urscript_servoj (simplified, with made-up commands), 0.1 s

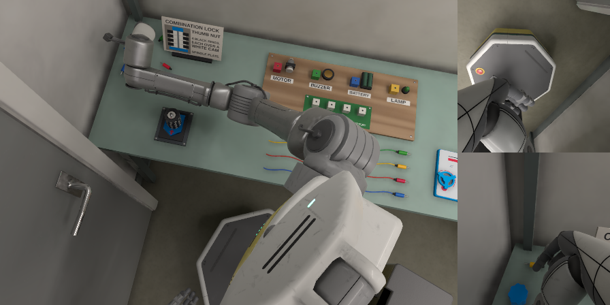R joints 33 21 -18 66 -10 -73 112, 784 -392 855, 47 12 -87, 18 -98 -4, 37, tips 13 14 134, 16 87 135, 7 47 80, -11 44 71. L joints -23 34 -15 89 -95 78 -108, 216 181 728, -13 -99 2, 16 0 99, 104, tips 9 10 133, 25 -112 135, 6 -113 135, -11 -113 131. Torso joints 795. Base. Camera 162 35 1920, 14 -25 -96, -85 -52 1
right: servoj([0.5826, 0.3666, -0.3166, 1.1558, -0.1773, -1.2743, 1.9563])
right: rq_move(163)
right: set_thumb([0.013, 0.014, 0.134])
right: set_index([0.016, 0.087, 0.135])
right: set_middle([0.007, 0.047, 0.080])
right: set_ring([-0.011, 0.044, 0.071])
left: servoj([-0.3950, 0.5928, -0.2624, 1.5574, -1.6606, 1.3651, -1.8827])
left: rq_move(0)
left: set_thumb([0.009, 0.010, 0.133])
left: set_index([0.025, -0.112, 0.135])
left: set_middle([0.006, -0.113, 0.135])
left: set_ring([-0.011, -0.113, 0.131])
set_torso([0.795])
set_base([0.000, 0.000, 0.0000])

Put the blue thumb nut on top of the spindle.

right: servoj([0.6007, 0.3538, -0.3274, 1.0823, -0.1857, -1.2249, 1.9771])
right: rq_move(173)
right: set_thumb([0.013, 0.016, 0.134])
right: set_index([0.016, 0.082, 0.135])
right: set_ring([-0.011, 0.044, 0.072])
left: set_middle([0.007, -0.113, 0.135])
set_base([0.000, 0.000, 0.0001])
